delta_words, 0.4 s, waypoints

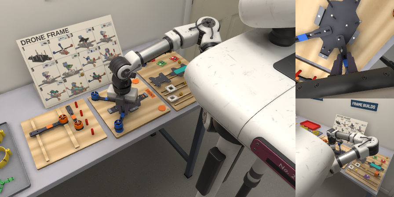R -82 760 697, 0 100 0, 98 0 -20, 14. Base. Camera 800, 2 70 71, 100 -2 0

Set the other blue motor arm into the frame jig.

R down 11 ccw 1 close 14 B499500500
